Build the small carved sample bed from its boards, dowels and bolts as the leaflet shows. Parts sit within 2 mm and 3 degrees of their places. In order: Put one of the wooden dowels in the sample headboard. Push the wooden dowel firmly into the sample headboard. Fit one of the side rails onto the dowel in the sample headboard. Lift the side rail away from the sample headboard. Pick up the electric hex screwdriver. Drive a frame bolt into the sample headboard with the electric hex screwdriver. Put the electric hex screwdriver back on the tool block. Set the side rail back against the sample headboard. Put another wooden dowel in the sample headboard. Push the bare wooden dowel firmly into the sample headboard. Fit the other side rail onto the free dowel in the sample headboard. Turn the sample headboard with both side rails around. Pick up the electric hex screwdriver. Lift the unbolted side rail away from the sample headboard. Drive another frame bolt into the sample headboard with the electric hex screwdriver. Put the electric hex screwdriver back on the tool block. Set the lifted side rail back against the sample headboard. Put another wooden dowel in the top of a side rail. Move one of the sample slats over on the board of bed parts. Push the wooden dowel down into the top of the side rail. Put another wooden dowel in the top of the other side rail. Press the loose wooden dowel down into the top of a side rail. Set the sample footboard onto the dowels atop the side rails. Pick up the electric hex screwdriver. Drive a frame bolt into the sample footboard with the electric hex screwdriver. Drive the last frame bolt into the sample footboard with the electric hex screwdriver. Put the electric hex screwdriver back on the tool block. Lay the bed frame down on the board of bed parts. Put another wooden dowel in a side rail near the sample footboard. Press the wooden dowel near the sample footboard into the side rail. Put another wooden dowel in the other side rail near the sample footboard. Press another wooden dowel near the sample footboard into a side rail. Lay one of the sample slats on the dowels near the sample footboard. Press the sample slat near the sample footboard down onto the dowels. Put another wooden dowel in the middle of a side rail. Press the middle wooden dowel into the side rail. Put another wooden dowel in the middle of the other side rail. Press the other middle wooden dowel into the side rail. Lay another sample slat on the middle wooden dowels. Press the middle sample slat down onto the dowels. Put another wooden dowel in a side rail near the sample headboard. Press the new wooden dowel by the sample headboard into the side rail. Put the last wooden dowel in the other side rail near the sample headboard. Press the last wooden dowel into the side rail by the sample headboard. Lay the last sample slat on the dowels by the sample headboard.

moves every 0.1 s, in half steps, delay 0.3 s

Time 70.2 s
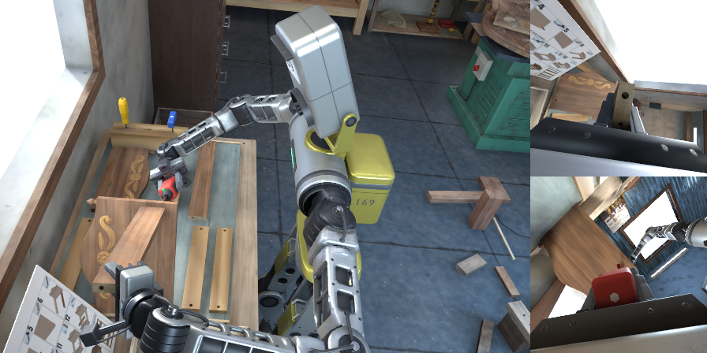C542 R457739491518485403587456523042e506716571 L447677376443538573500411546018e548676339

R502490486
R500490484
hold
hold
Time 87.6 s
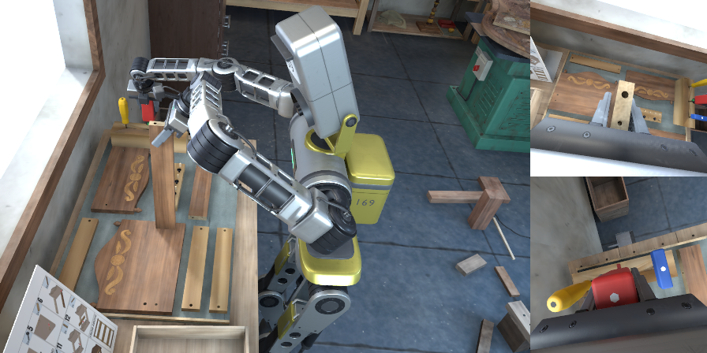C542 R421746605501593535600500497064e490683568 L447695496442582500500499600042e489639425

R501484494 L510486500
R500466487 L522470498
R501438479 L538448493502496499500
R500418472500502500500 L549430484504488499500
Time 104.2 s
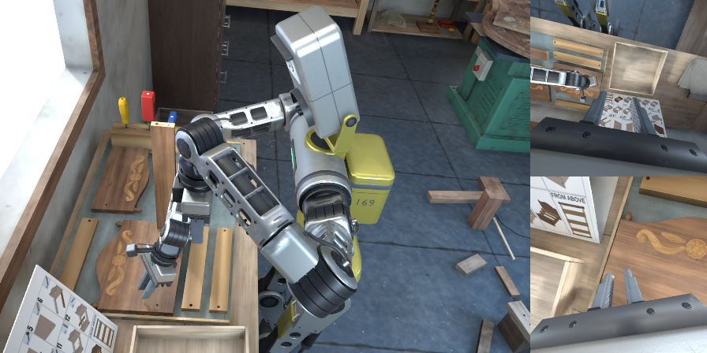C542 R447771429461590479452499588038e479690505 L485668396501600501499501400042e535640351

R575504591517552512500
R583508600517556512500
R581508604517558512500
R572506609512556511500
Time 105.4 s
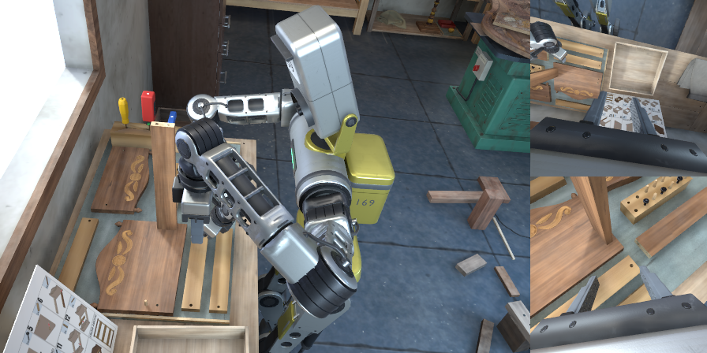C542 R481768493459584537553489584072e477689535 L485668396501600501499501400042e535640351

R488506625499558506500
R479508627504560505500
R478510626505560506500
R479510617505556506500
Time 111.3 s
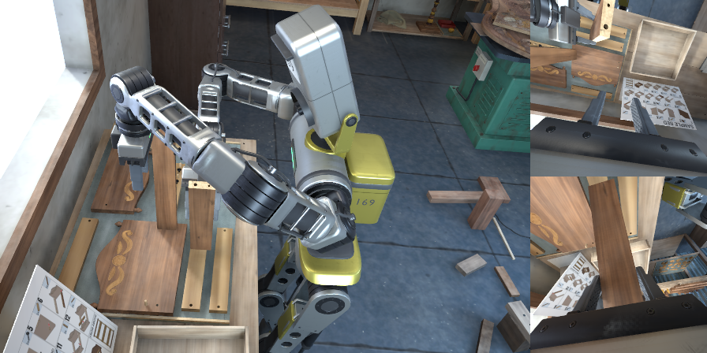C542 R481719443500575434600501501060e481683551 L452665426500600500500500400045e508627382

R491482451482502499500e495516471
R494490477
hold
hold
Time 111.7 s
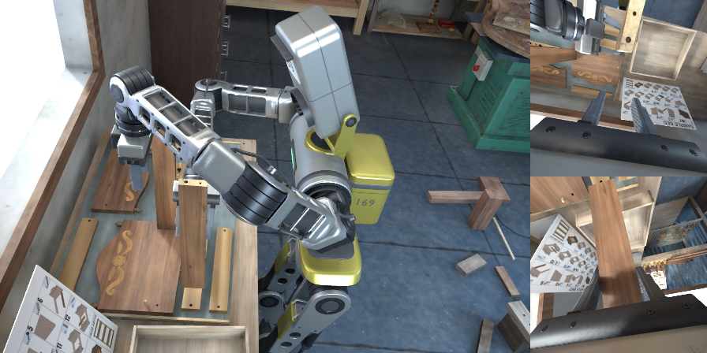C542 R478713427500561421600500500060e478689542 L452665425500600500500500400045e508627382

hold
R502498499e503524497
R502498499497500500500e510558490
Re516578485
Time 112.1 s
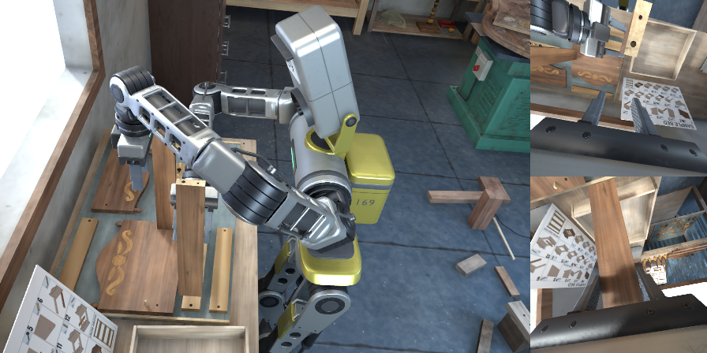C542 R478712425499559419600500499060e478689541 L452665426500600500500500400045e508626382

Re521582475
Re526582469
Re531580462
Re535576457
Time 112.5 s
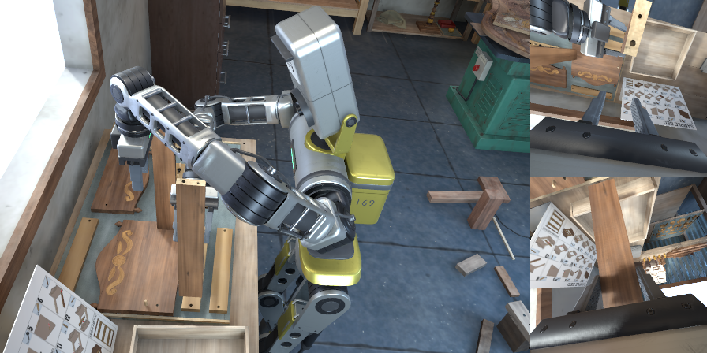C542 R478712425499558419600500499060e481704538 L452665426500600500500500400045e508627382

Re538570452
Re541564446
Re546558442
Re550552437
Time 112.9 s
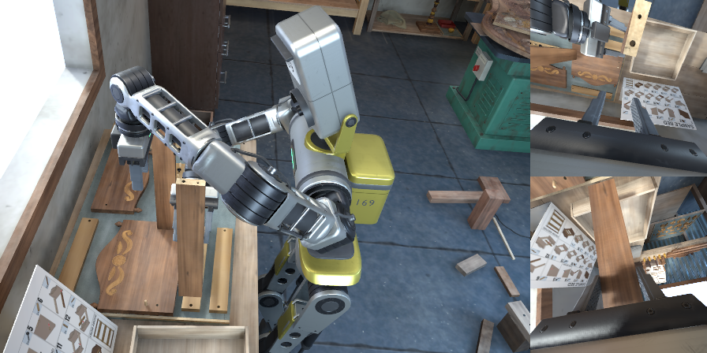C542 R478712425499558419600500499060e489721529 L452665426500600500500500400045e508627382

Re553544432
Re553536429
Re548526436
R500500500
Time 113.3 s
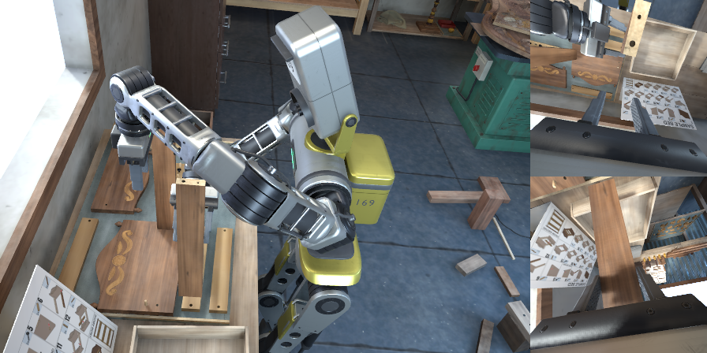C542 R478712425499558419600500499060e500732515 L452665426500600500500500400045e508627382

hold
L500500500
hold
hold
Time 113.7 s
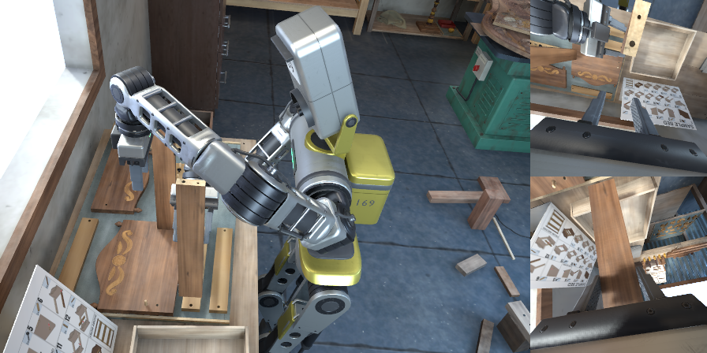C542 R478712425499558419600500499060e506736507 L452665426500600500500500400045e508627382

R482498499
R457500501e468478518
R432504501500498500500
R413510500
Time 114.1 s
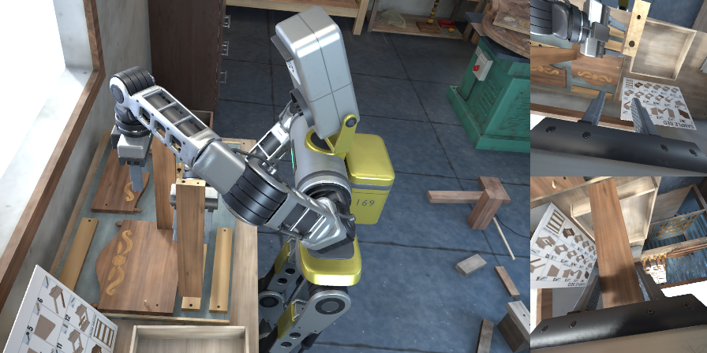C542 R475712425499558419600500499060e505735507 L452665425500600500500500400045e508627382

R415516499
R429522501501500502500
R453522502
R476518502e502500496
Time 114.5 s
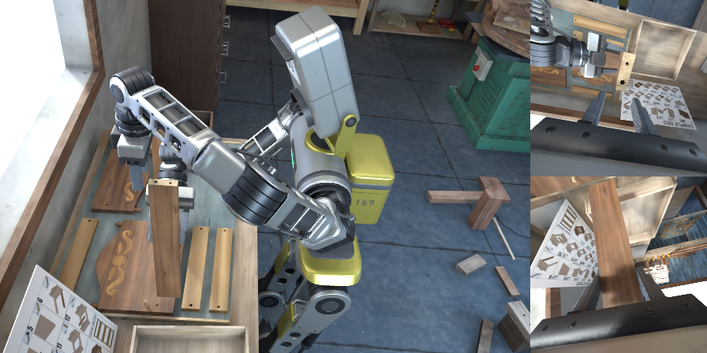C542 R459715425501558419600500501060e497729510 L452665425500600500500500400045e508627382

R491510502
hold
hold
R499504498500502500500 L497516500
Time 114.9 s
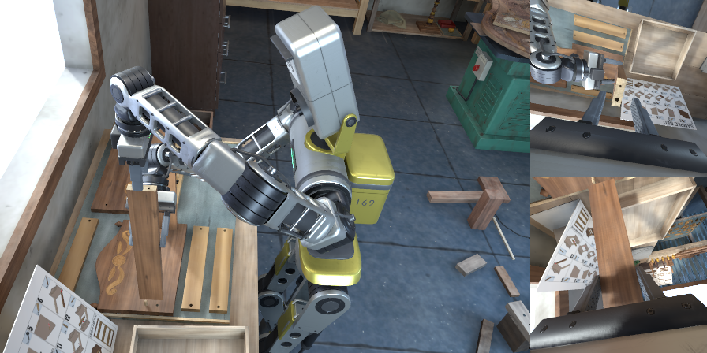C542 R452719425500559419600500501060e496727510 L452665425500600500500500400045e508627382

R497510500 L497534500
R496514498500502497500 L496556498502500499500
R497516500 L496570498
R499514498 L497576500
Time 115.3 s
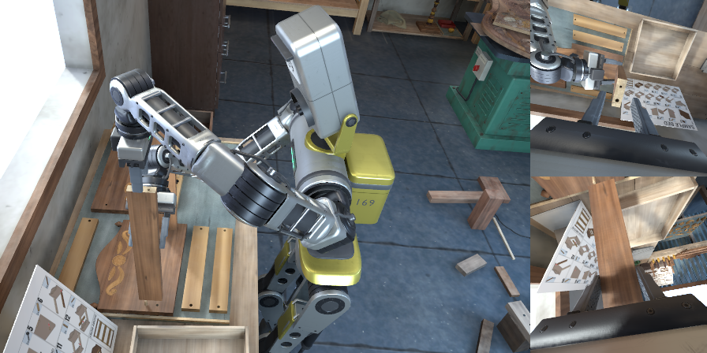C542 R452720425499559419600500500060e497728510 L452669425500600500500500400045e507628381

R500510500 L498574501
R500506500 L500568500
R498504501 L500560500e494514492
R500502500 L501544502e496506498
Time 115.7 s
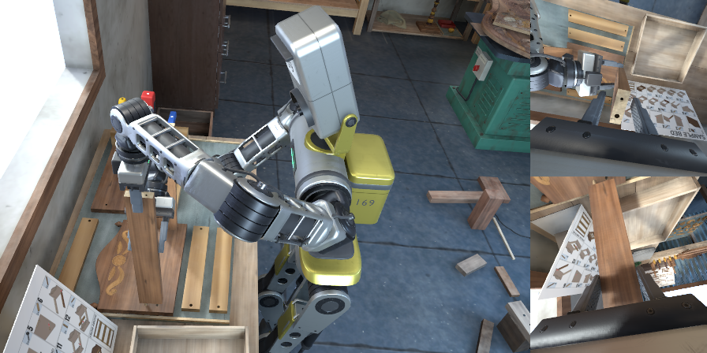C542 R452723425500559419600499499060e497729510 L451685425500600500500500400045e505633377

R501502502 L501528502
L502512499
hold
hold
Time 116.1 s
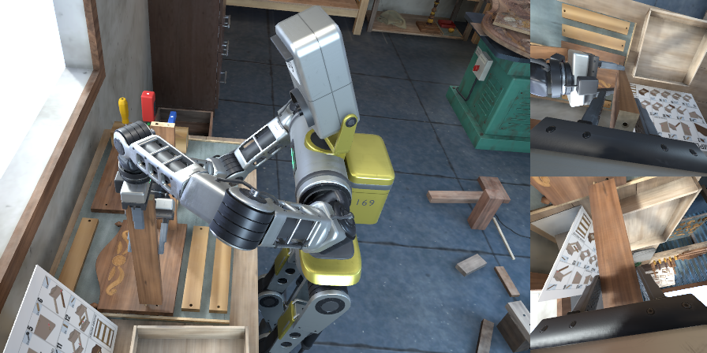C542 R452724425500559419600499499060e498729510 L451696425500600500500500400045e503635376

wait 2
R500500500500500500520 L500500500500500500460
L500500500500500500460
L500500500500500500460
hold
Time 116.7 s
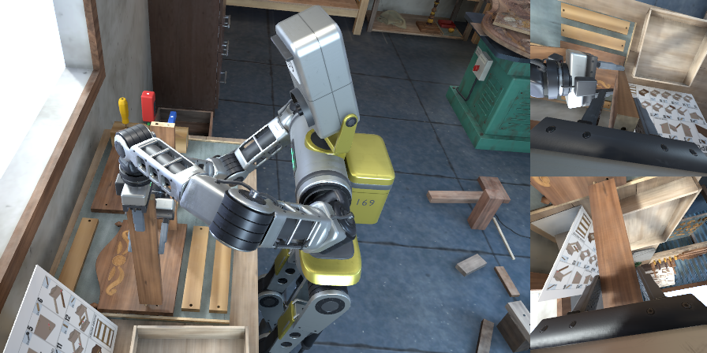C542 R452724425500559419600499499071e498729510 L451696425500600500500500400045e503636375

hold
L500500500500500500460
L500500500500500500483
hold
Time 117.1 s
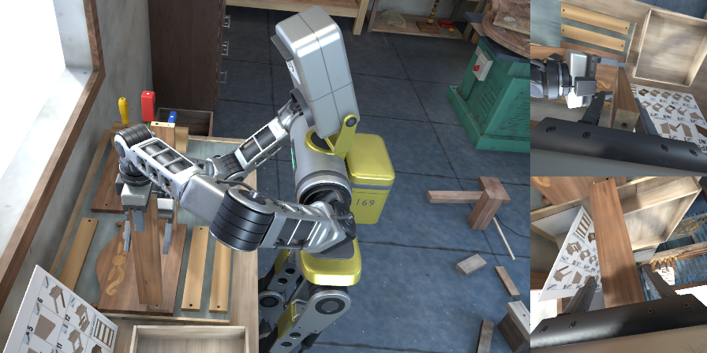C542 R452724425500559419600499499080e498729510 L451696425500600500500500400027e503636375

hold
hold
R502494509 L498504501
R508488519 L498508501
R523486525 L498516501
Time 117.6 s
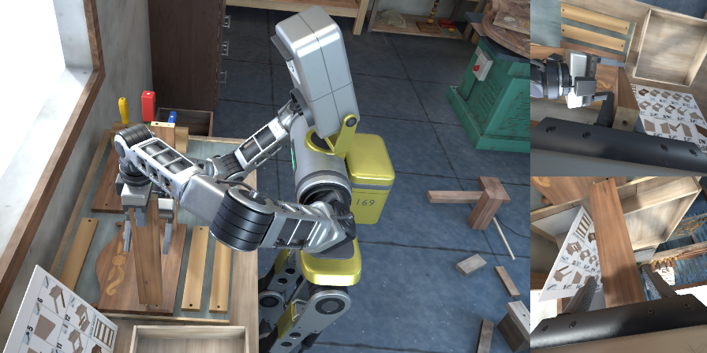C542 R452724425500559419600499499080e498729510 L451696425500600500500500400018e503636375

R541488526 L500526500
R558496518 L500534500
R565504507e533530507 L499540498
R551506503 L499546498
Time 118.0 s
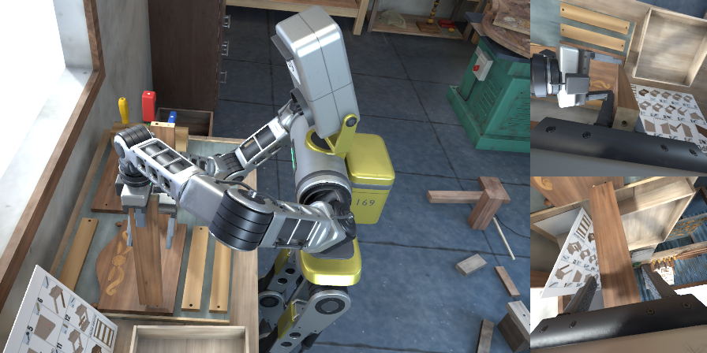C542 R457721430499559419600500499080e499732514 L451698425500600500500500400018e503636376

R534506498 L499550498500502500500
R516506497 L499550498
L500546497
R497500500
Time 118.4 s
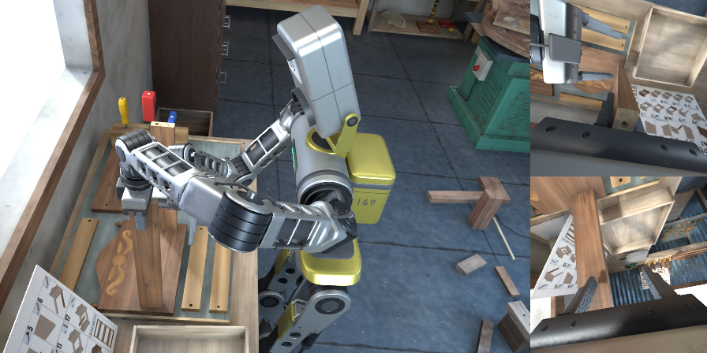C542 R468722431499559419600500499080e506737516 L451700426499600500500500400018e502637375

hold
hold
hold
hold
hold
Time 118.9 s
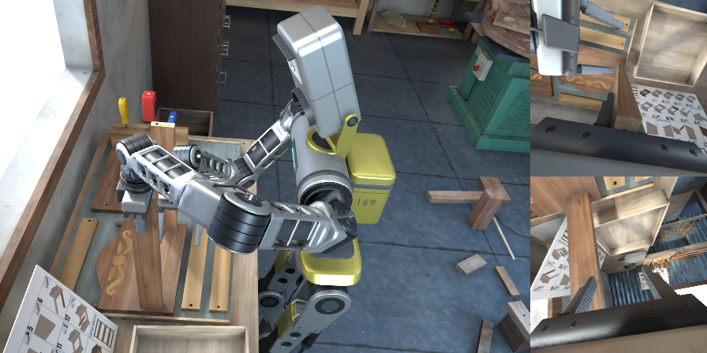C542 R470722431499559419600500499080e506737516 L451702426499600500499500400018e502638375

R492502496
hold
hold
hold
hold
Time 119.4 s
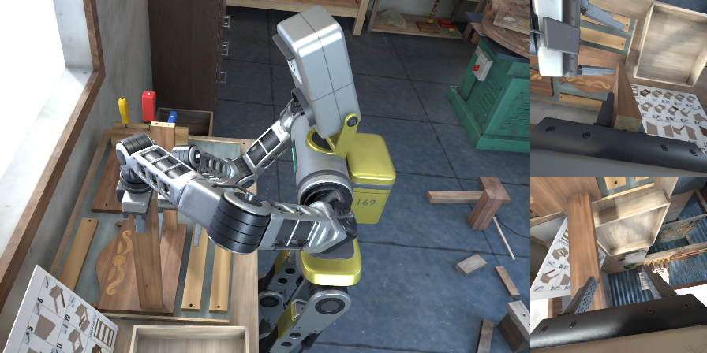C542 R469723431500559419600500499080e506737516 L451702426499600500499500400018e502638375

L496502498500500500500
hold
hold
hold
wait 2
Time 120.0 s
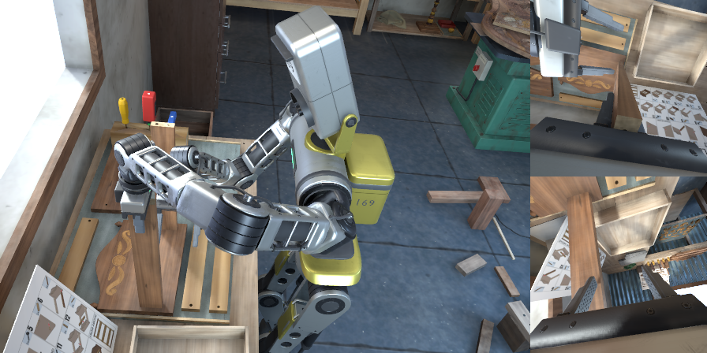C542 R469723431500559419600499499080e505737516 L450702425500600500499500400018e502638375

hold
L500500500500500500500
hold
hold
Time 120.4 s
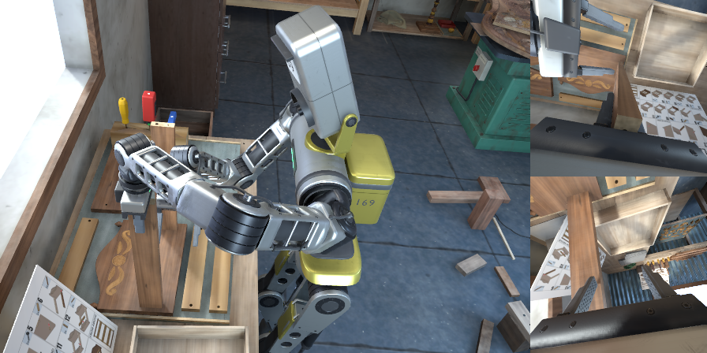C542 R469722431500559419600500499080e505737516 L450702425500600500499500400018e502638375

hold
hold
R500500500500500500485 L500500500500500500526
hold
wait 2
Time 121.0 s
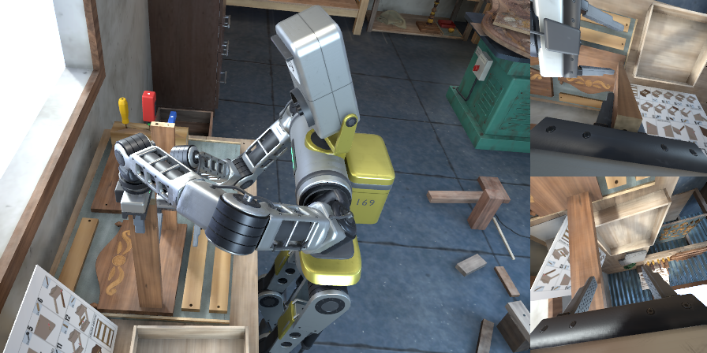C542 R469722431500559419600499499071e505737516 L450702425499600500499500400018e502638375

R505506506504500499500
R517514517512500498500 L503502500
R530528535522500498500 L504482499
R548548556536500497500 L503440500
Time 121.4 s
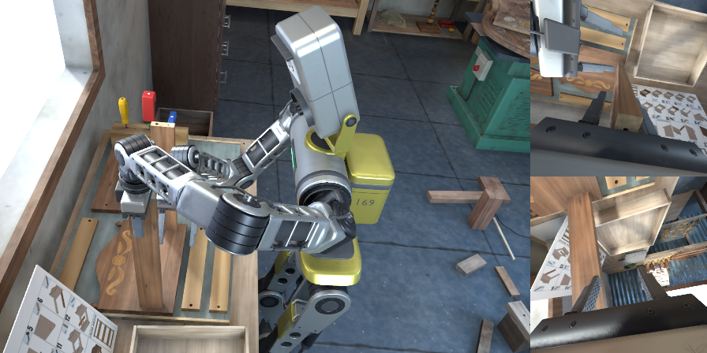C542 R469723431500559420600499499065e505737516 L450702425499600500499500400044e502638375

R554562574544498498500e489494560 L502406506
R549574586549498497500e470474591 L501396517
R535586595552498497500e468462600 L500406538500500503500
R519594600550498498500e479462592 L501424566501500507500
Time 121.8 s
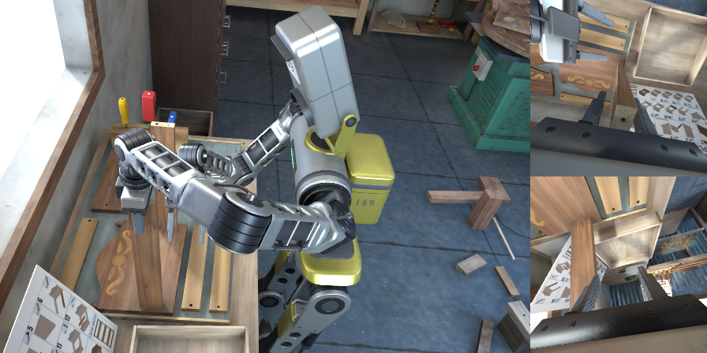C542 R479732443501578437600498499065e505737525 L451690426499600500499500400044e504634376

R512594601546498499500e499476575 L504444589500500510500
R511590604541500500500e505478570 L507466607500500513500
R515584601538500503500e509478565 L504484617498500514500
R515574596535500502500 L505500621500500513500
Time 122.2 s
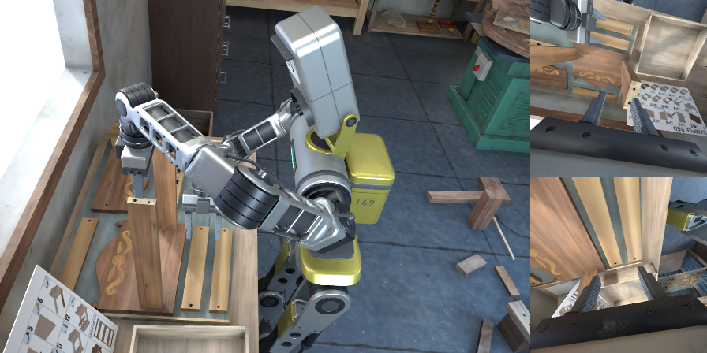C542 R484752464502595470600498499065e501730544 L452672439495600500499500400044e504627387

R515560580528500500500 L505510621501500514500
R512542557518500501500 L505516621501500514500
R506524533511500501500 L505516619501500514500
R503510513 L505514612501500514500e505502593
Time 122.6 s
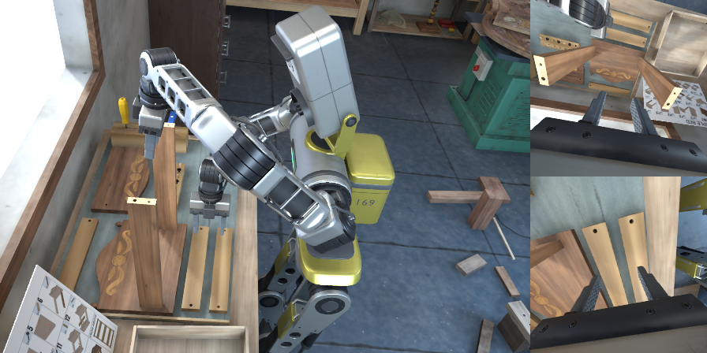C542 R487768483500600493600499499065e504727556 L453671463486599500499500400044e502623406

L503510590502500512500
L502506563501500507500
L502504537501500504500
L501502514
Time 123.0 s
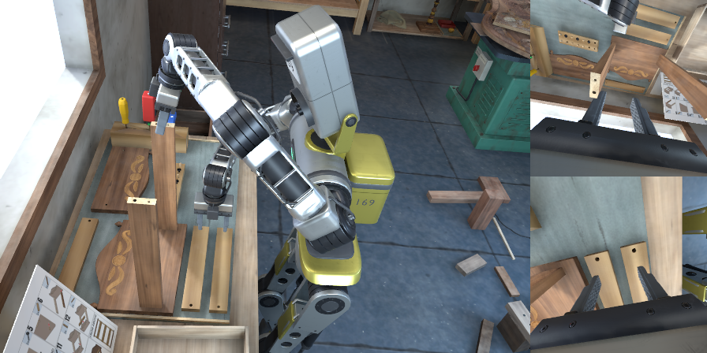C542 R488772490500600500600500499065e506727559 L454674488475597500499500400044e502624426

hold
hold
hold
hold
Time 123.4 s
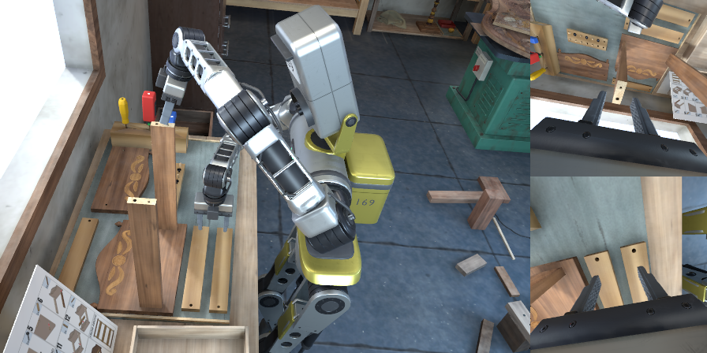C542 R488772489500600500600500499065e506727559 L454674495473596500500500400044e502625431

R503500500
hold
hold
hold
L496512501
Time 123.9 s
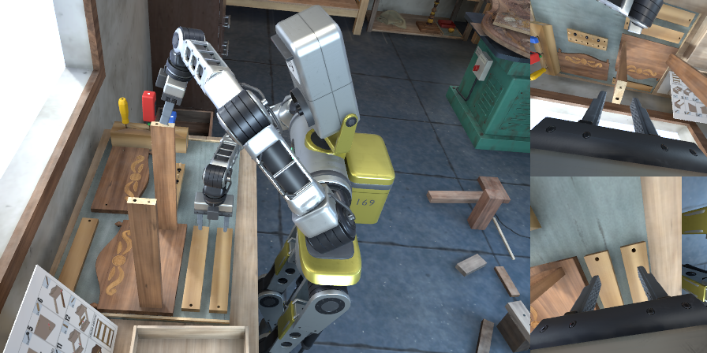C542 R488772489500600500600500499065e506727559 L454674495473596500500500400044e502625431

L490526500
L487540500
L486550501
L484554500
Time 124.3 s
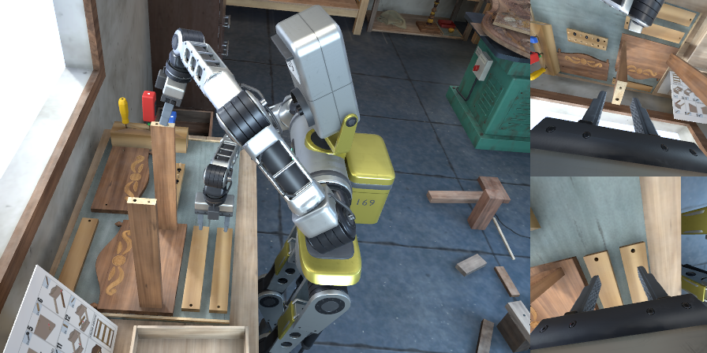C542 R488772489500600500600500499065e506727559 L453678495473596500500500400044e501626431

L484554500
L486550501
L487544500
L492532499
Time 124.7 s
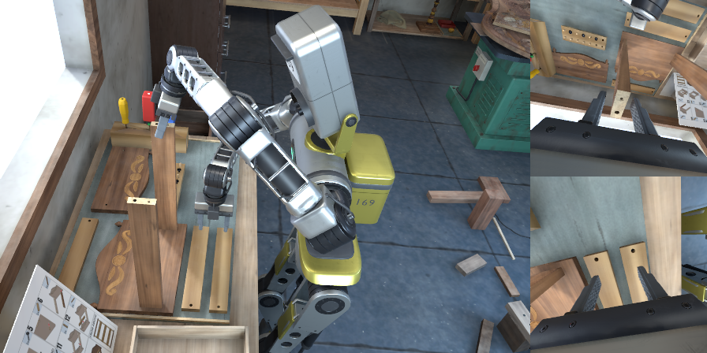C542 R488772489500600500600500499065e506727559 L450689495473596500500500400044e498630431

L494520499
L497508500
hold
L500500500
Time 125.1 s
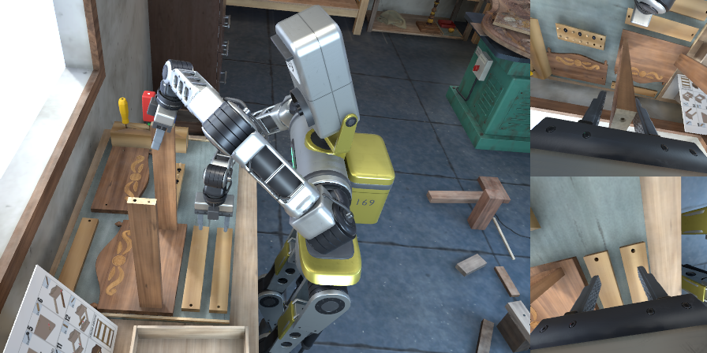C542 R488772489500600500600500499065e506727559 L448696495473596500499500400044e495633431

hold
L500500500500500500460
L500500500500500500460
L500500500500500500471
hold
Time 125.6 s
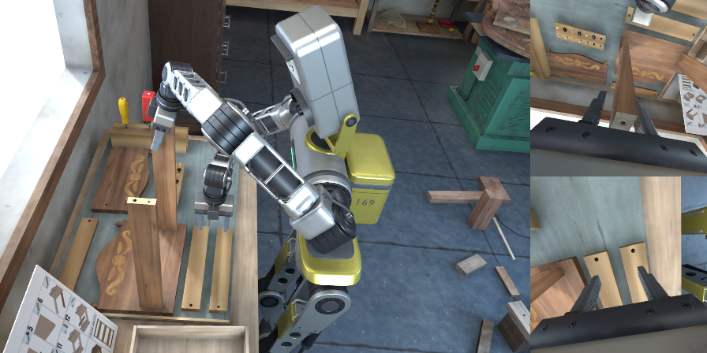C542 R488772489500600500600500499065e506727559 L447697495473596500500500400029e495633431

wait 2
R498512501
R498526501500498500500
R498538501
R497544500 L500500500500502500500
